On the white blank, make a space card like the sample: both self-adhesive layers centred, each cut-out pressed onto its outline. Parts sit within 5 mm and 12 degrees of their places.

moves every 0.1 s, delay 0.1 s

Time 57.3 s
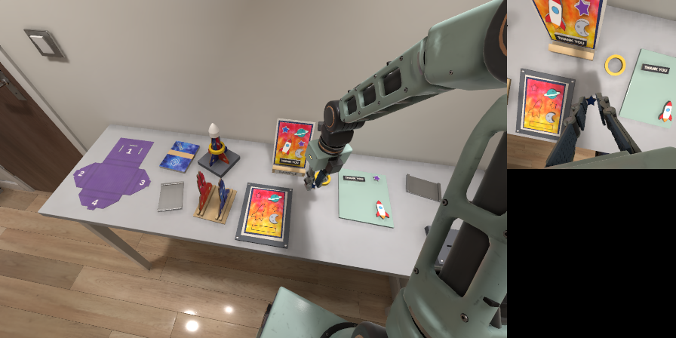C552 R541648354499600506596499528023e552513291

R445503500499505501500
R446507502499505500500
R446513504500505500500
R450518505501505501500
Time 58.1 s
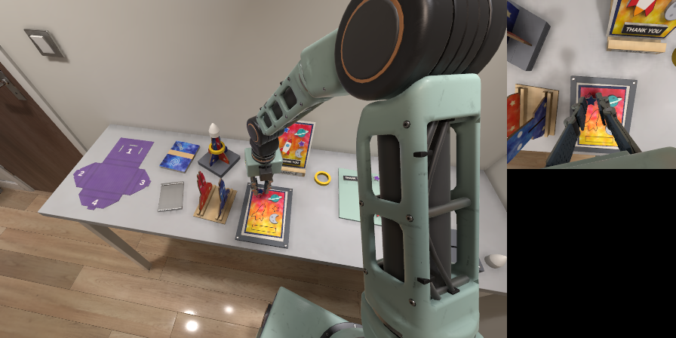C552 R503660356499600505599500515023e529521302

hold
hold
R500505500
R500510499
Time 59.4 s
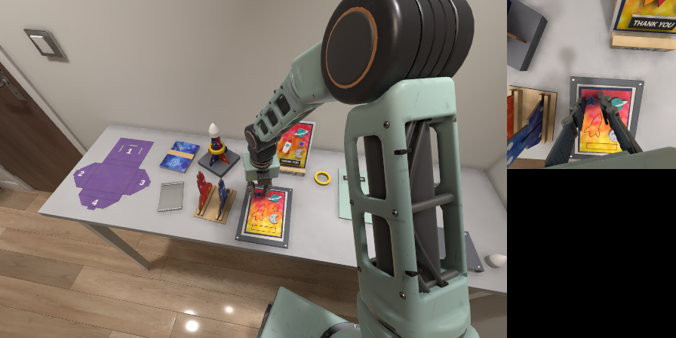C552 R502664356500600506599500515030e527524305

R500491500500500500470
hold
hold
R500500500
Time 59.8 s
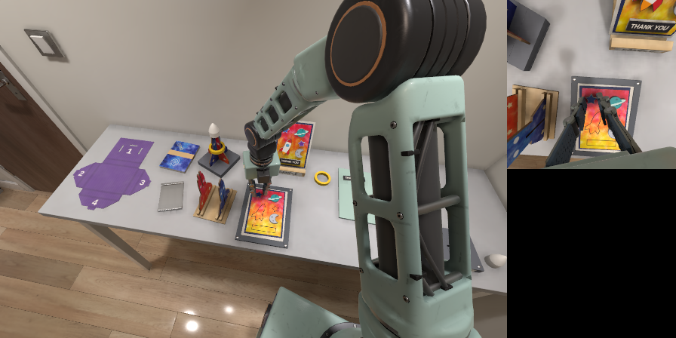C552 R502662356500600506599500515020e527523304

hold
hold
R500501500
R500505500
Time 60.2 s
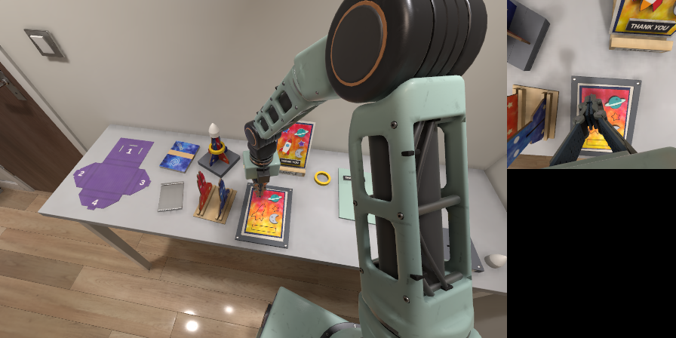C552 R502662356500600506599500515000e527523304

R500509500
R500507500
hold
hold
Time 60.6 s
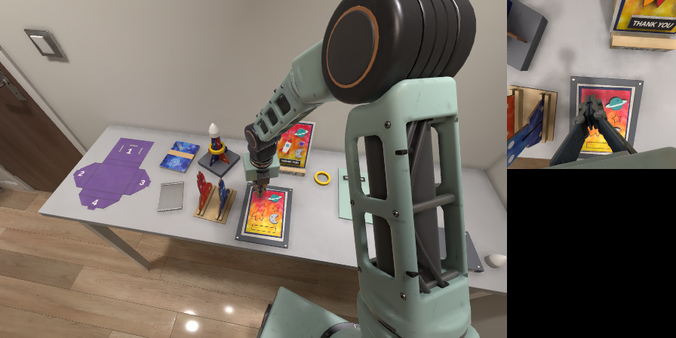C552 R502664356500600506599500515000e527524305

R500496500
R502488500
R509477501
R520470501500502500509
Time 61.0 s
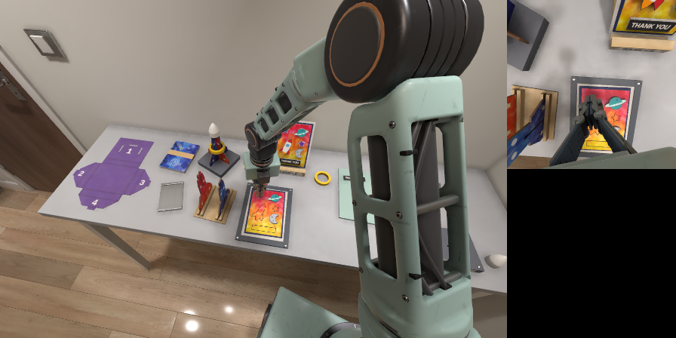C552 R502661356500600506599500515000e527522304

R534470501500503500500
R545474500500504500523
R550480497500504500500
R552485494500504500525
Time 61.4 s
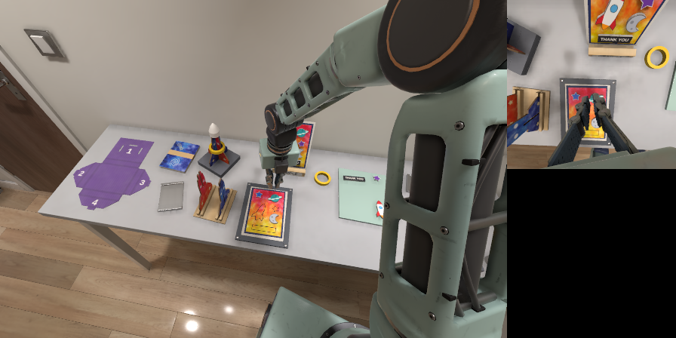C552 R516649356500600506599500511014e536515296

R554492490500505500500
R555498488499505500526
R555501491499505500500
R554503497500505499526
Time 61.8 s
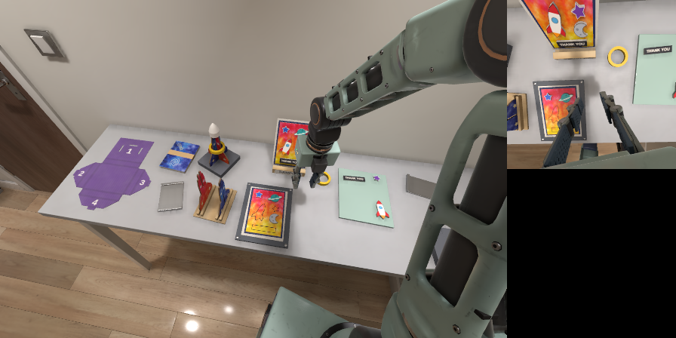C552 R539645352499600506600500504045e547511289

R554506507500505499500
R551509517500504500524
R548513524500504500500e527519518
R544516527500505499511e525523522
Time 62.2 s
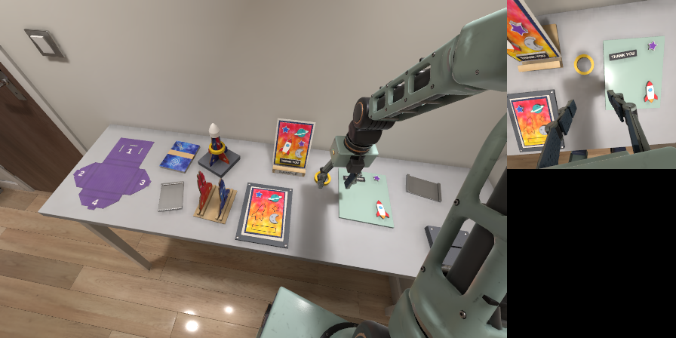C552 R563647354500600506600501497077e557514290

R541519530500505499500
R539521531500504499500
R533520527501503499500
R525517521501502499500
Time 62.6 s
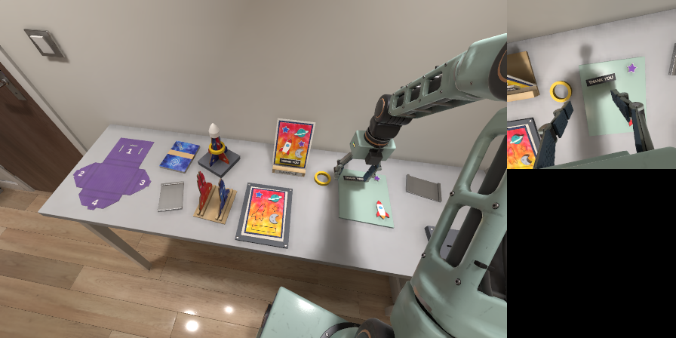C552 R581656367500600505600500490088e568525301

R513510512
hold
hold
hold
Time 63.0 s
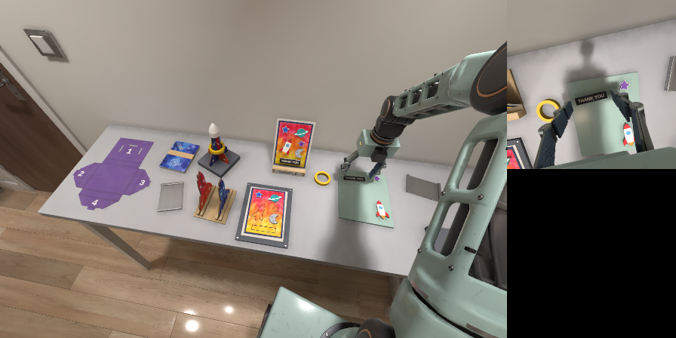C552 R588660372501600505599500489088e571532305

R499507501500501500500
R499513501
R499513501
R500509500
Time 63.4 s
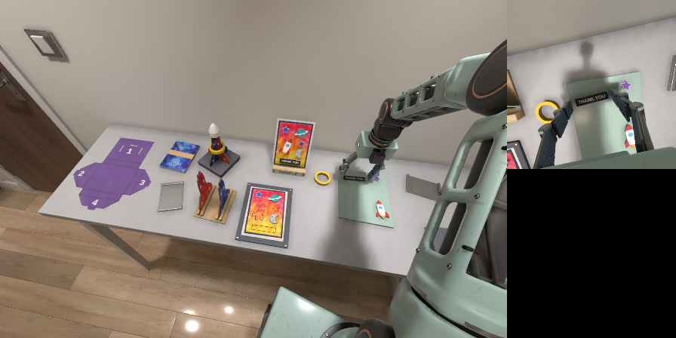C552 R588663373501600505599500488088e571533307

hold
R500501500
hold
R500500500501500500460
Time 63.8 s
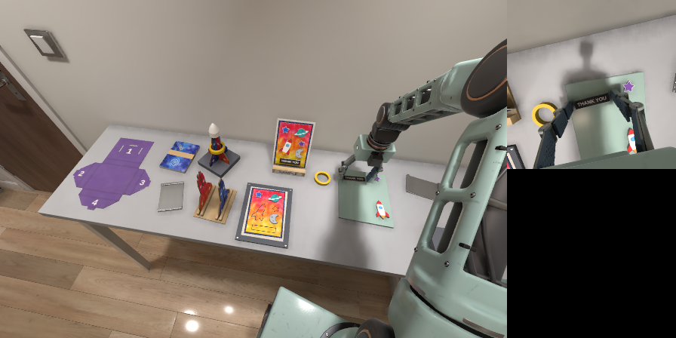C552 R588665373501600506599500488088e572535308

R500500500501500500460
R500500500500500500460
R500500500500500500460
R500500500500500500490
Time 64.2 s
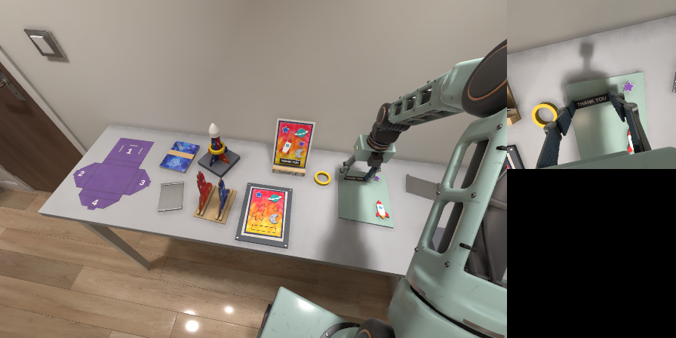C552 R588665373501600506599500488075e572535307

R500500500500500500490
R500500500500500500490
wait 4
R500493500
R499486500
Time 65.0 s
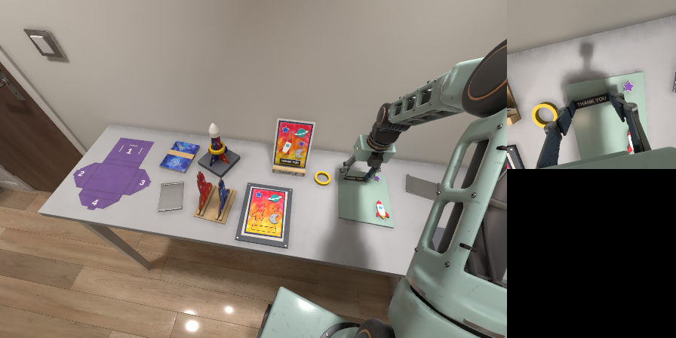C552 R588665373501600506599500488075e572534307

R495478495
R488475488
R477475480
R468479473499501500500
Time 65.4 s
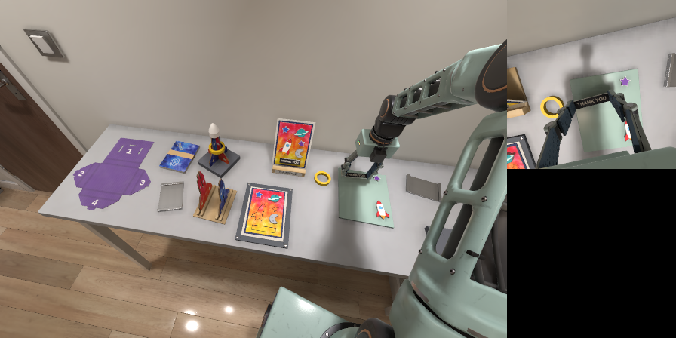C552 R586657370501600507599500488075e569528303

R463484470
R460489471
R458493472499501501500
R457496474
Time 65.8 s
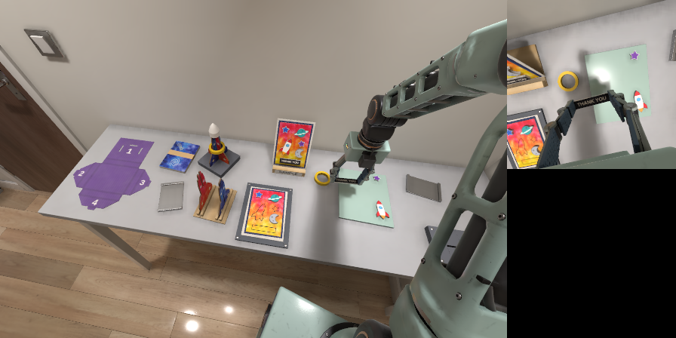C552 R570649358502600507599499487075e559516294

R456496476
R455496476
R455497476
R455500476500501500500
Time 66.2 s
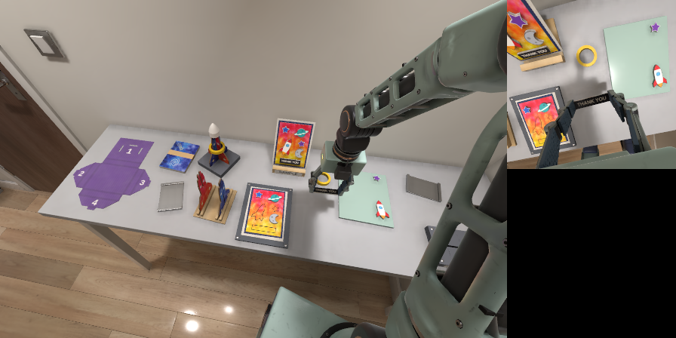C552 R551648347501600506599500486075e549510287

R455504477
R455508478499501501500
R456512479
R457515480
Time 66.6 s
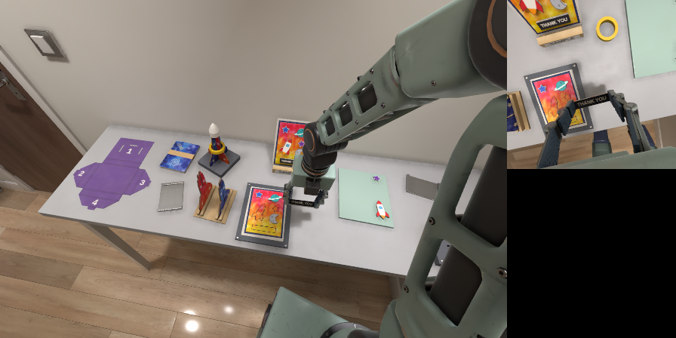C552 R531649337502600506599499484075e539507283

R457518480
R459520481500501501500
R465518485
R473515488
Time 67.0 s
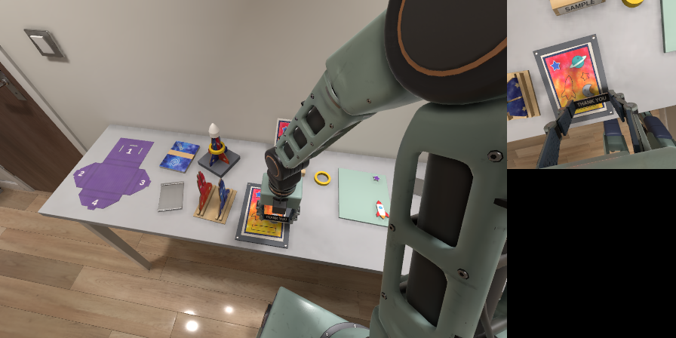C552 R512657328501600506599500483075e528510286

R485509493
hold
hold
R500499500500500500500
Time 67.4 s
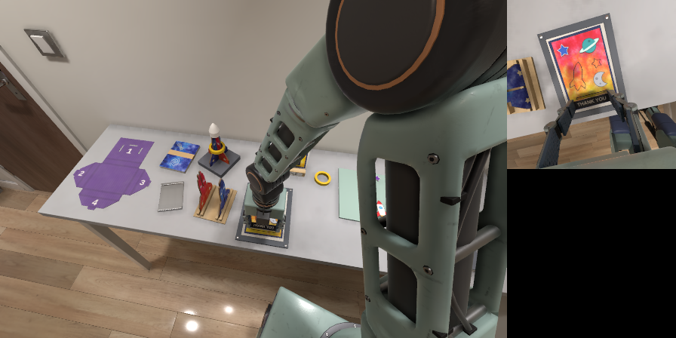C552 R505661325501600506599500483075e522512288

R500500500
hold
hold
hold
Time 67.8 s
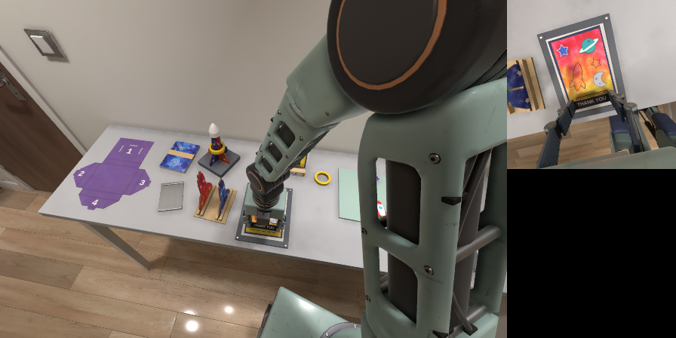C552 R505661325501600506599500483075e522512288

R500505501
R500510501
R500510501
R500507500500500500510
